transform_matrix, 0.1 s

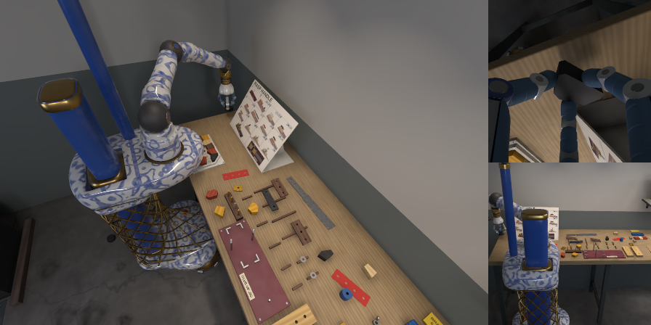R 500 362 68, 2 -6 -100, 64 -76 6, 30, tips 0 -22 145, 21 11 146, -21 11 146. Base. Camera 46 -734 842, 32 60 -74, 90 -44 4
matrix: 0.765 0.644 0.018 0.500 0.644 -0.763 -0.061 0.362 -0.025 0.058 -0.998 0.068; gripper: 0.030; thumb: 0.000 -0.022 0.145; index: 0.021 0.011 0.146; middle: -0.021 0.011 0.146
base: 0.000 0.000 0.000

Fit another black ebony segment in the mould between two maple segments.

matrix: 0.765 0.644 0.006 0.463 0.644 -0.764 -0.026 0.386 -0.012 0.024 -1.000 0.082; gripper: 0.015; thumb: 0.000 -0.017 0.143; index: 0.011 0.007 0.142; middle: -0.010 0.006 0.142
